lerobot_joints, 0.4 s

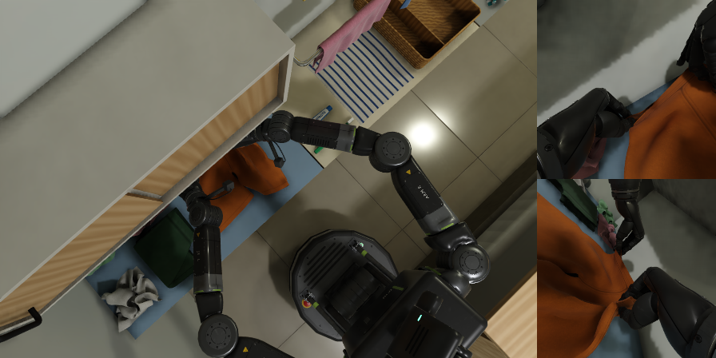R joints 93 19 -91 52 112 -30 -49, 746 -46 63, 40 13 -91, 43 85 31, 0, tips 13 30 122, 21 41 122, 4 44 124, -12 54 124, -28 88 110. L joints 101 22 -109 64 47 -33 73, 769 114 63, 34 -13 -93, -94 4 -35, 0, tips 21 -46 124, 20 -56 127, 5 -39 122, -12 -47 122, -28 -49 110. Torso joints 187. Base. Camera 476 50 1179, 8 -9 -99, -71 -70 0
{"right_j1.pos": 93.1, "right_j2.pos": 19.5, "right_j3.pos": -91.1, "right_j4.pos": 52.1, "right_j5.pos": 111.7, "right_j6.pos": -29.6, "right_j7.pos": -48.6, "right_grip.pos": 0, "right_thumb_x.pos": 12.9, "right_thumb_y.pos": 29.6, "right_thumb_z.pos": 122.2, "right_index_x.pos": 20.7, "right_index_y.pos": 41.3, "right_index_z.pos": 122.3, "right_middle_x.pos": 3.7, "right_middle_y.pos": 44.5, "right_middle_z.pos": 124.3, "right_ring_x.pos": -11.7, "right_ring_y.pos": 54.3, "right_ring_z.pos": 123.7, "right_little_x.pos": -27.9, "right_little_y.pos": 88.0, "right_little_z.pos": 109.6, "left_j1.pos": 101.5, "left_j2.pos": 22.2, "left_j3.pos": -109.3, "left_j4.pos": 63.6, "left_j5.pos": 47.2, "left_j6.pos": -32.8, "left_j7.pos": 73.3, "left_grip.pos": 0, "left_thumb_x.pos": 21.5, "left_thumb_y.pos": -46.1, "left_thumb_z.pos": 123.5, "left_index_x.pos": 20.5, "left_index_y.pos": -55.8, "left_index_z.pos": 127.1, "left_middle_x.pos": 4.5, "left_middle_y.pos": -39.3, "left_middle_z.pos": 121.5, "left_ring_x.pos": -12.4, "left_ring_y.pos": -47.1, "left_ring_z.pos": 121.9, "left_little_x.pos": -27.7, "left_little_y.pos": -48.6, "left_little_z.pos": 109.6, "t1.pos": 187.1, "forward.pos": 0.0, "left.pos": 0.0, "turn_left.pos": 0.0}

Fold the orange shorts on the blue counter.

{"right_j1.pos": 94.7, "right_j2.pos": 15.4, "right_j3.pos": -96.4, "right_j4.pos": 46.3, "right_j5.pos": 107.0, "right_j6.pos": -28.7, "right_j7.pos": -40.2, "right_grip.pos": 0, "right_thumb_x.pos": 17.4, "right_thumb_y.pos": 45.4, "right_thumb_z.pos": 117.5, "right_index_x.pos": 18.8, "right_index_y.pos": 31.9, "right_index_z.pos": 116.9, "right_middle_x.pos": 5.3, "right_middle_y.pos": 38.8, "right_middle_z.pos": 120.0, "right_ring_x.pos": -11.5, "right_ring_y.pos": 46.3, "right_ring_z.pos": 120.3, "right_little_x.pos": -27.9, "right_little_y.pos": 88.7, "right_little_z.pos": 109.7, "left_j1.pos": 100.0, "left_j2.pos": 18.1, "left_j3.pos": -110.4, "left_j4.pos": 53.3, "left_j5.pos": 61.4, "left_j6.pos": -30.5, "left_j7.pos": 60.0, "left_grip.pos": 0, "left_thumb_x.pos": 19.5, "left_thumb_y.pos": -73.2, "left_thumb_z.pos": 108.8, "left_index_x.pos": 19.0, "left_index_y.pos": -31.9, "left_index_z.pos": 117.2, "left_middle_x.pos": 4.8, "left_middle_y.pos": -37.6, "left_middle_z.pos": 120.7, "left_ring_x.pos": -12.4, "left_ring_y.pos": -47.1, "left_ring_z.pos": 121.9, "left_little_x.pos": -27.7, "left_little_y.pos": -48.5, "left_little_z.pos": 109.6, "t1.pos": 187.1, "forward.pos": -0.1, "left.pos": -0.1, "turn_left.pos": 0.0}
